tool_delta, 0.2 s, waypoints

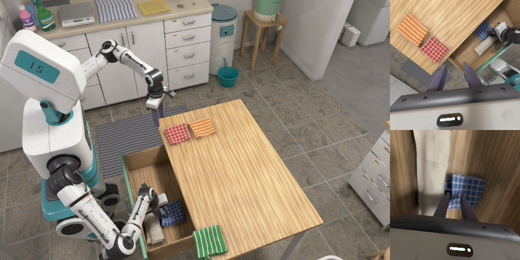R -154 1443 695, 23 97 9, 91 -24 32, 34. L -166 1046 994, 0 100 0, -30 0 -95, 51. Base. Camera 2077, 0 75 66, 100 -1 0

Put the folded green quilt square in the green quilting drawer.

R499500486500499500509 L500500500 B500500500
